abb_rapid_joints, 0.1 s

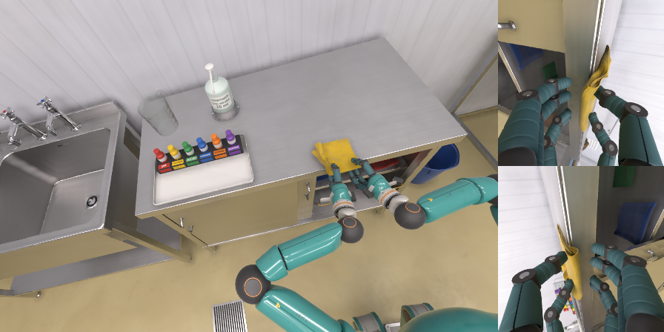R joints 129 42 -66 113 27 -92 -95, 634 62 888, 92 20 -33, -34 0 -94, 34, tips 0 -28 146, 12 23 147, -12 22 147. L joints 136 83 -80 133 -144 68 90, 633 135 889, 92 -19 -33, 34 1 94, 31, tips 0 26 146, 12 -22 147, -12 -22 146. Torso joints 185. Base. Camera 260 365 1665, 53 6 -85, -17 -97 -18
T_ROB_R: MoveAbsJ [128.7,41.6,-65.5,113.4,27.5,-92.1,-94.6], vmax, fine, tool0;
T_ROB_R: g_MoveTo 33.6;
T_ROB_R: Set_thumb [0.0,-28.3,146.1];
T_ROB_R: Set_index [11.5,23.2,147.0];
T_ROB_R: Set_middle [-11.5,21.6,146.8];
T_ROB_L: MoveAbsJ [136.1,83.0,-80.2,132.6,-143.5,68.0,89.7], vmax, fine, tool0;
T_ROB_L: g_MoveTo 30.7;
T_ROB_L: Set_thumb [0.0,25.9,146.2];
T_ROB_L: Set_index [11.5,-21.8,146.6];
T_ROB_L: Set_middle [-11.5,-21.9,146.5];
Set_torso [185.1];
Set_base [0.0,0.0,0.0];

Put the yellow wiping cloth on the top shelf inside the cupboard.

T_ROB_R: MoveAbsJ [129.0,41.6,-65.2,113.2,27.9,-92.1,-94.8], vmax, fine, tool0;
T_ROB_R: g_MoveTo 27.7;
T_ROB_R: Set_thumb [0.0,-26.8,145.9];
T_ROB_R: Set_index [11.5,17.2,147.0];
T_ROB_R: Set_middle [-11.5,16.7,146.8];
T_ROB_L: MoveAbsJ [136.5,83.0,-80.0,132.5,-142.7,68.2,89.3], vmax, fine, tool0;
T_ROB_L: g_MoveTo 26.6;
T_ROB_L: Set_thumb [0.0,26.5,145.1];
T_ROB_L: Set_index [11.5,-16.9,146.5];
T_ROB_L: Set_middle [-11.5,-17.1,146.5];
Set_base [0.1,-0.1,0.0];
